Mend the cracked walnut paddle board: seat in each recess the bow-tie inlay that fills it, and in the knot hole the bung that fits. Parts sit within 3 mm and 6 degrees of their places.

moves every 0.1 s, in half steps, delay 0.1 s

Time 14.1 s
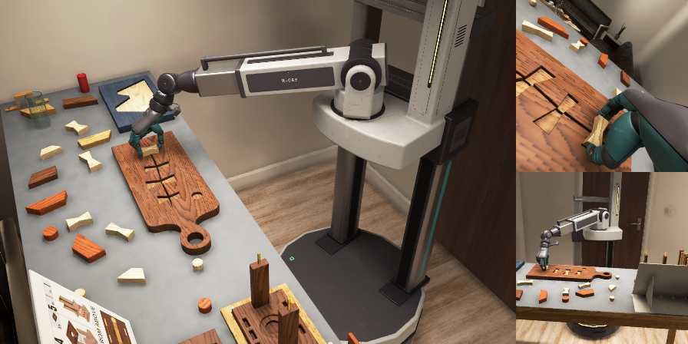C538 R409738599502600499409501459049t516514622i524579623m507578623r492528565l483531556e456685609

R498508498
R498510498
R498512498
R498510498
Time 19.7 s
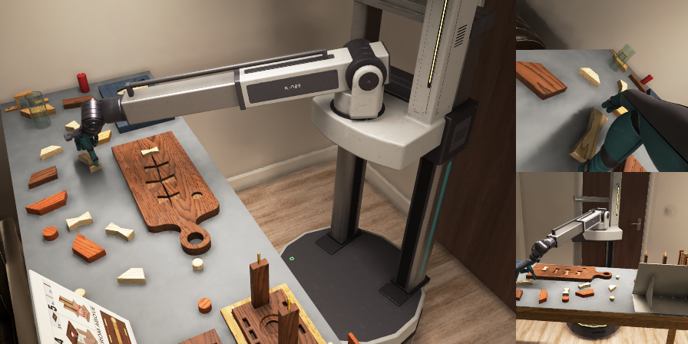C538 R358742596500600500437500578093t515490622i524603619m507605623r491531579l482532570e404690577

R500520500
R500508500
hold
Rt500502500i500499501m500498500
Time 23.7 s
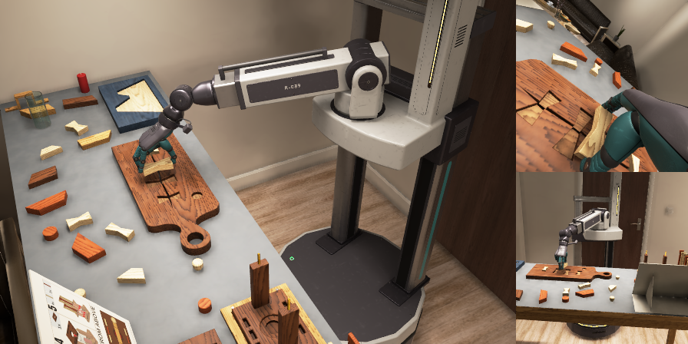C538 R421732568500600501408500461088t515496622i524600620m507598623r492529565l483531556e470679582

Rt500517501i501494502m499492500
hold
hold
hold
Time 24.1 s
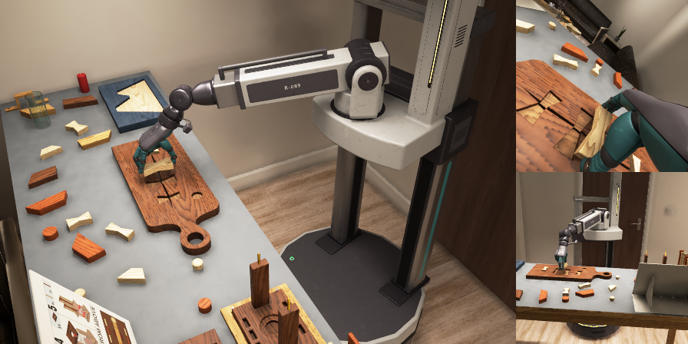C538 R421732568500600501408500462088t515496622i524600620m506598623r492529565l483531556e470679582

hold
hold
R505510484
R512518473498500498500
R512524471
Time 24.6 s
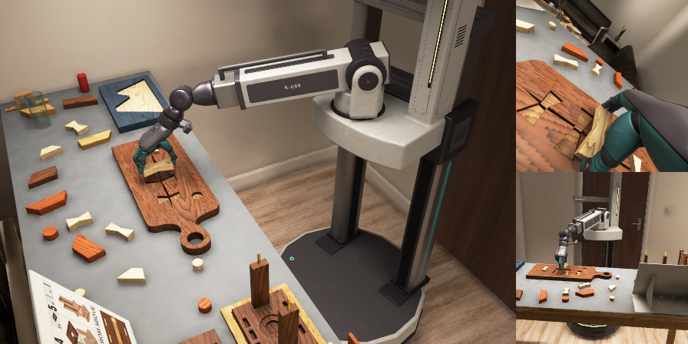C538 R422734566500600500408500462088t515496622i524600620m506598623r492529565l483531556e471681580

R508524476
R503520486498500500500
R500514494
R500510498
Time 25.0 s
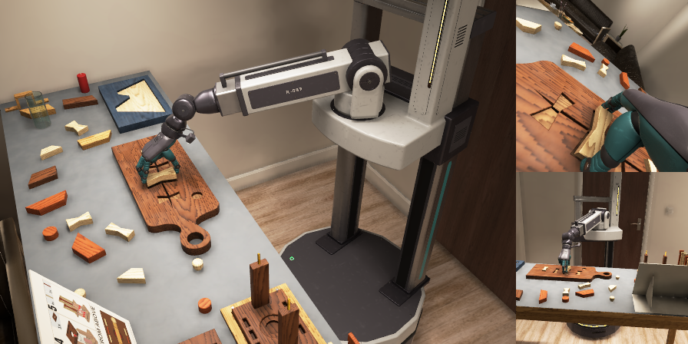C538 R423738562501600499408500462088t514496622i524600620m506598623r492529565l483531556e471684578

R500508498
R498508500
R498506500
R500506498
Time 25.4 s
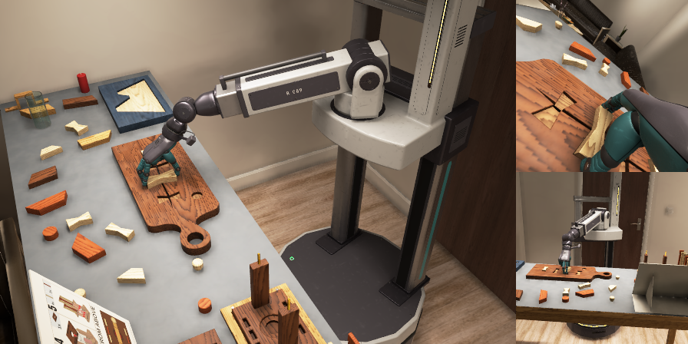C538 R423740562501600499408500462088t515496622i524600620m506598623r492529565l483531556e471685578

R500506498
hold
hold
Rt501512501i499496501m500493500
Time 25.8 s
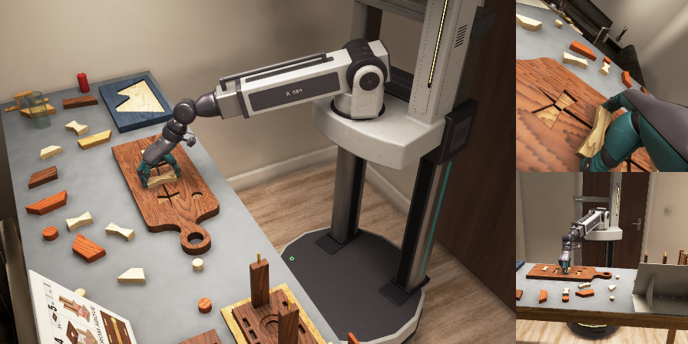C538 R423741562501600499408500462089t515496622i524600620m506599623r492529565l483531556e472686578

Rt500504500i500499500m500498500r500500499
Rt500499500i500501500m500501500r500500501l500500501
Rr499500500l500500499
Rt500499500m500501500r500500499l500500499
Ri500501500m500501500r500500499l501500500
Rt500497500i500503499m500503500l500500501
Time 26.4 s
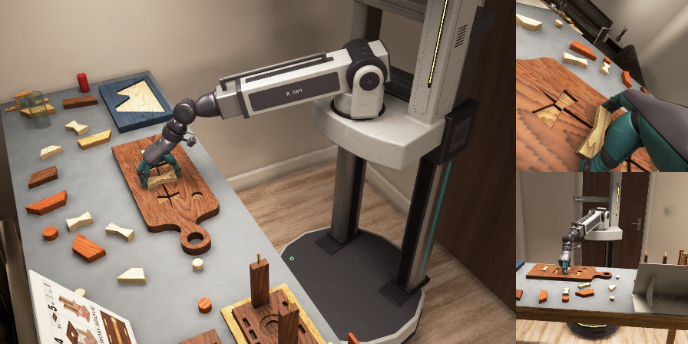C538 R423741562501600499408500462092t515494622i524601620m506600623r492529565l483531556e472686578

Rm500503500l500500501
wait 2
Rm500502500r500501504l500499505
Rt500499500r500501506l500500509
Ri500499500l500501510
